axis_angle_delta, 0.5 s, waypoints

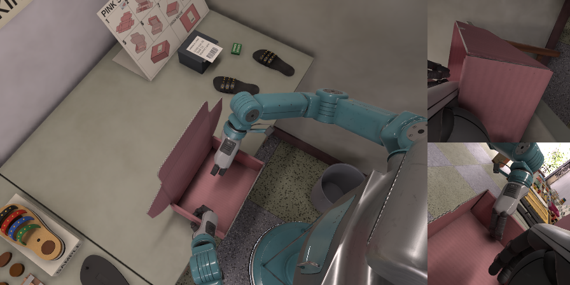R 470 -56 899, 10 2 -99, -5 100 1, 15, tips 15 34 123, 21 64 124, 4 65 125. L 459 122 823, 57 4 -82, -6 100 0, 8, tips 15 -34 124, 21 -57 124, 4 -59 125. Base. Camera 318 219 1818, 22 -32 -92, -85 -53 -1

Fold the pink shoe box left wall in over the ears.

right position: 0.1 -0.1 0.0; rotation: -0.23 0.89 0.40 1.0; gripper: 2.4; thumb: -0.1 -0.7 0.1; index: 0.0 0.4 0.1; middle: 0.0 0.2 0.1
left position: 0.1 0.0 0.0; rotation: 0.49 0.81 -0.33 0.2; gripper: 0.4; thumb: 0.0 -0.4 -0.1; index: 0.0 0.0 0.0; middle: 0.0 0.1 -0.1
base: 0.0 0.0 0.0
